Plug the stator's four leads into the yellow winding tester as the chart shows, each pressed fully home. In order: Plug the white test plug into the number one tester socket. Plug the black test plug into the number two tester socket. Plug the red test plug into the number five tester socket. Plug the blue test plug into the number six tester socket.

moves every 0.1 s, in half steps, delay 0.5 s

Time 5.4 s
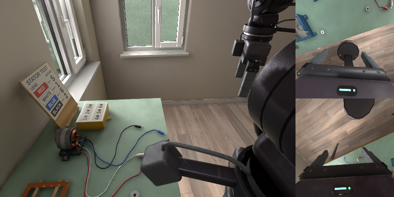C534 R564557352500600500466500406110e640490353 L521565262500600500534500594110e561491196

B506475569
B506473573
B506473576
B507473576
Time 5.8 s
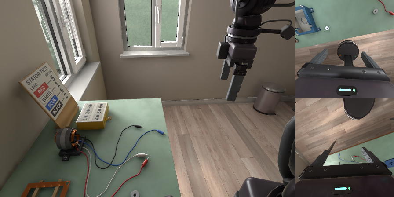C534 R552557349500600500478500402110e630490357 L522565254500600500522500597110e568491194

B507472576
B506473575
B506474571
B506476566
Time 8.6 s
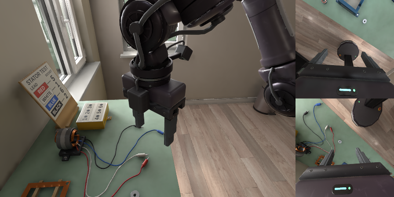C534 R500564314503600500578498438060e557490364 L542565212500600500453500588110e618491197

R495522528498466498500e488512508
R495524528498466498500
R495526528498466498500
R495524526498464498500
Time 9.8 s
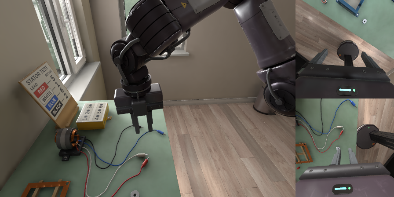C534 R495582333510599500598490515024e554495370 L542565212500600500453500588110e618491197

R497532518496466498500e480516505
R497532518496466498500e484510497
R499532518496466498500e484508495
R499532516496464498500e482516501
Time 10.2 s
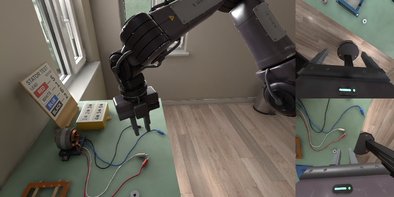C534 R493589339512599500590489542024e552498372 L542565212500600500453500588110e618491197

R499532514496464498500e478522507
R501534514496466498500e480520503
R499534514496466498500
R498534512494466498500
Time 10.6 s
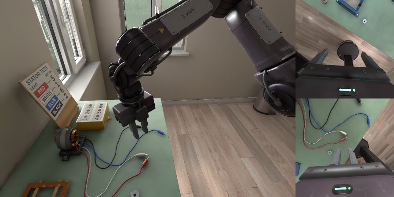C534 R492596343514599500578489562024e550500373 L542565212500600500453500588110e618491197

R500534508494466498500
R502536508494466498500
R500536508494466498500
R500536506494466498500
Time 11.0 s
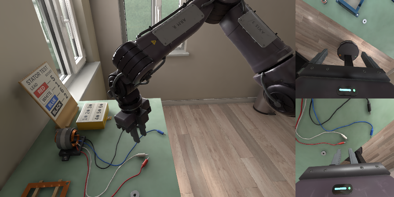C534 R491604346516599501558490581024e546504374 L542565212500600500453500588110e618491197

R502536506494466496500
R502534504494466498500
R502532502494470498500
R502526500496474498500
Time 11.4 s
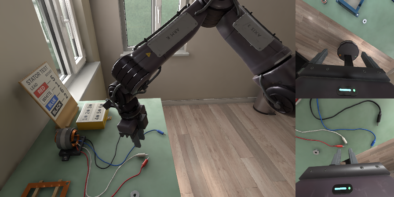C534 R491612348518598501534494594024e543506373 L542565212500600500453500588110e618491197

R502518500496482500500
R502512500498488500500
R504506500
R504500498500498500500
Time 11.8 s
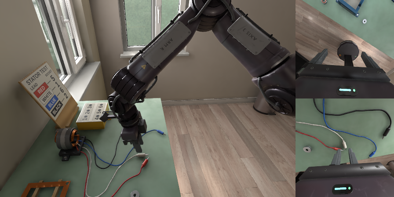C534 R490620349520598501508498600024e539508371 L542565212500600500453500588110e618491197

hold
hold
R502496500
hold
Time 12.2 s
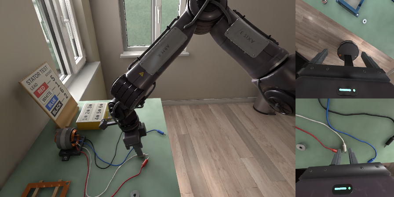C534 R490625350521598501495500600024e537510369 L542565212500600500453500588110e618491197

R504496500
R504494500
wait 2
R504498500
hold
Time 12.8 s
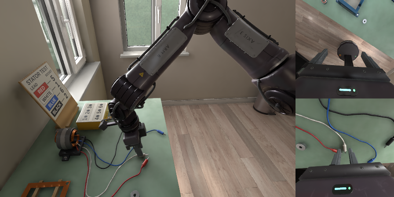C534 R490625350521598501495500600024e536510369 L542565212500600500453500588110e618491197

R504500500
R504504500
R504506500
R502506500
R502508498
R504508498
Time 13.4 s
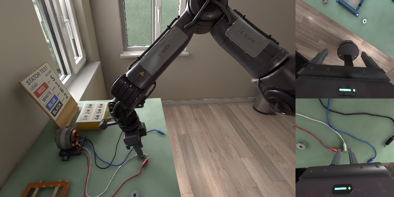C534 R490624350521598501495500600024e537510369 L542565212500600500453500588110e618491197

R504506500
R502506500
R502508500
R502508500
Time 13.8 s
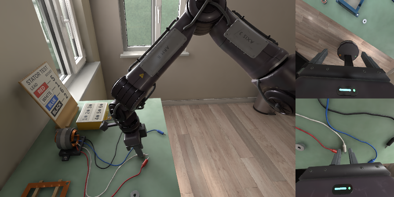C534 R491626350521598501495500600024e536511369 L542565212500600500453500588110e618491197

R502506500
R504506498
R504506498
R504506500
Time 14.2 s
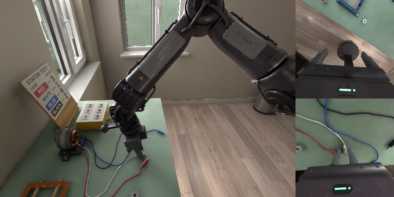C534 R491629350521598501495500600024e535512369 L542565212500600500453500588110e618491197

R502506500
R502506500
R502506500
R502498500
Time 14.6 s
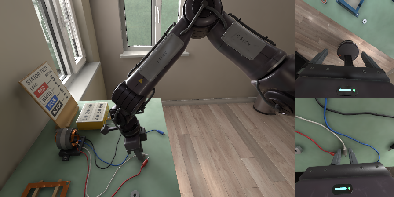C534 R491631349521598501495500600024e534513369 L542565212500600500453500588110e618491197

hold
hold
hold
R504498500
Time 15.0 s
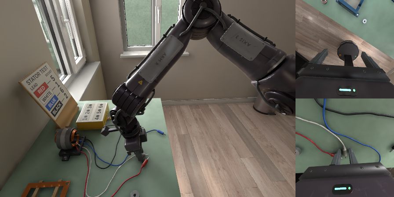C534 R491631349521598501495500600024e534514368 L543565212500600500453500588110e618491197

hold
R504498500498500500476
hold
hold
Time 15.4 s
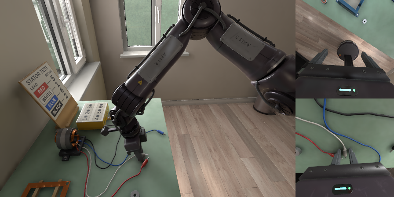C534 R491631350521598501495500600024e534514368 L542565212500600500453500588110e618491197

hold
hold
hold
hold
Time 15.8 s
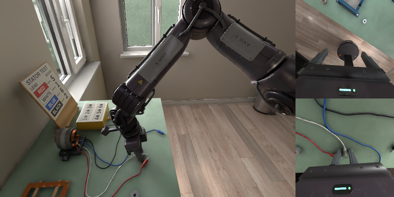C534 R491631350521598500495501600024e534514369 L542565212500600500453500588110e618491197

hold
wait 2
R502500498
hold
hold
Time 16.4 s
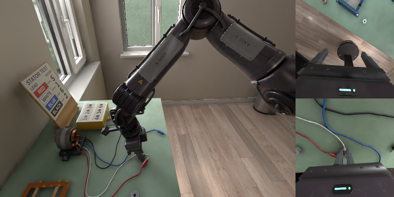C534 R491631350521598501495501600010e534514369 L542565212500600500453500588110e618491197

hold
R502480500500500508500
R502458502499500518500
R498438506499500526500
R494428512499500530500
R485424519499500532500
R477424525499500534500
R467428533499500534500
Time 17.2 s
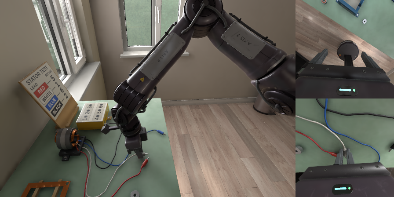C534 R490627350514599500495501600010e539511373 L542565212500600500453500588110e618491197

R462436542499500534500
R456444546499500534500
R452450548499500536500
R448458550499502536500e537504519
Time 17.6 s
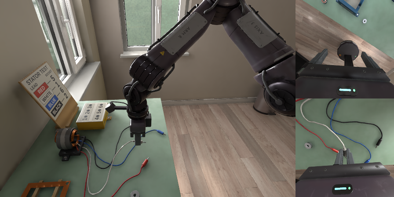C534 R487611354489599499494500600010e555504382 L543565212500600500453500588110e618491197

R444466552497502536500e527510519
R440472552497500536500
R438478553499500536500
R438486551499500536500
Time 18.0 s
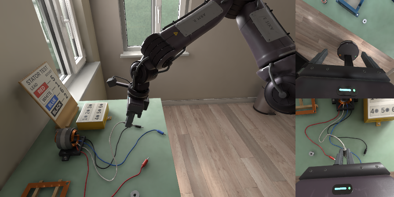C534 R476599364464593498494500600010e568503388 L542565212500600500453500588110e618491197

R436490549499500536500
R434494547499500536500
R432498545499500536500
R430506541497500536500
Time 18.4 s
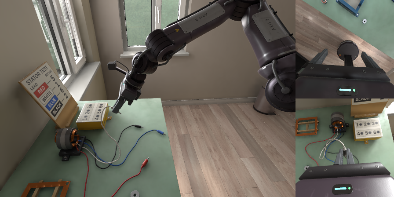C534 R464593374442582497495500600010e572505392 L542565212500600500453500588110e618491197

R429514537497500536500
R431524531499500536500
R437534525499500536500
R451542514499500532500
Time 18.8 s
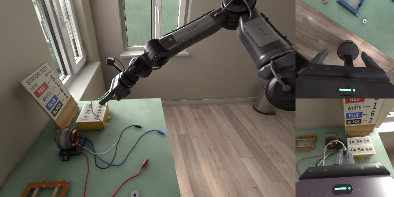C534 R449592385423563496495500600010e571513397 L542565212500600500453500588110e618491197

R464544507499500526500
R482538501499500520500
R496528498499500516500
R502518500
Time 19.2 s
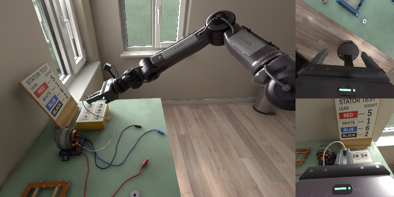C534 R433596393409540495495500600010e563527401 L542565212500600500453500588110e618491197

R504512500
R504508498
R502504498
hold
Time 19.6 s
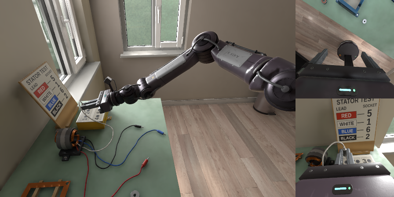C534 R425605395403523495495500600010e555543401 L542565212500600500453500588110e618491197

R502500498
hold
hold
R504496500
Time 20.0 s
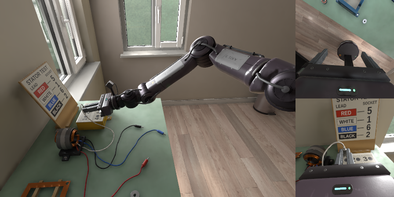C534 R425609395402521495495500600010e553547400 L542565212500600500453500588110e618491197

hold
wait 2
R502498500
R500502502
R500506502
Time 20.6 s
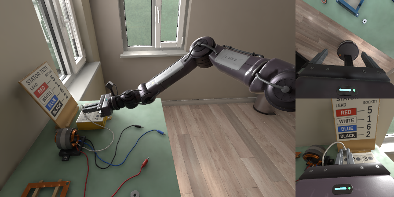C534 R425609395402521495495500600010e553548400 L542565212500600500453500588110e618491197

R500506500
R502506500
R502506500
R504508500
R504508500
R502508500
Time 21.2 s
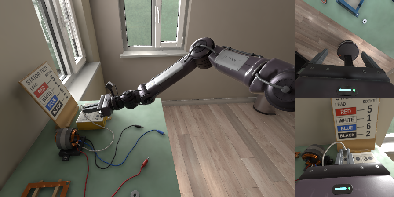C534 R425610395402521495495500600010e553549400 L542565212500600500453500588110e618491197

R504508500
R504508500
R504512500
R504512500500502498500
